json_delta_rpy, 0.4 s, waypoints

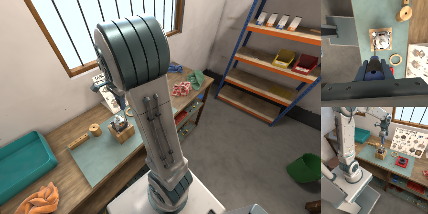R 480 -44 302, -1 1 -100, 99 14 0, 31. Base. Camera -15 100 781, 53 -43 -73, -63 -77 0

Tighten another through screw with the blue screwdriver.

{"arm": {"position": {"x": -1.0, "y": -1.1, "z": 0.6}, "rotation": {"roll": 0.0, "pitch": 0.0, "yaw": 49.4}, "grip": 0.19}, "base": {"forward": 0.1, "left": 0.0, "turn_left": 0.0}}
